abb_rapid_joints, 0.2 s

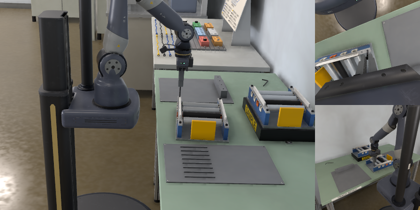R joints -10 13 116 0 51 -167, 350 52 125, 0 0 -100, 5 100 0, 8. Torso joints 523. Base. Camera 184 -1636 756, 4 92 -40, 100 -3 4
MoveAbsJ [-10.0,13.3,116.2,0.1,50.6,-167.0], vmax, fine, tool0;
g_MoveTo 8.4;
Set_torso [523.0];
Set_base [0.0,0.0,0.0];

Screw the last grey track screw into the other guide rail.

MoveAbsJ [-9.9,14.0,116.6,0.1,49.5,-167.1], vmax, fine, tool0;
g_MoveTo 0.4;
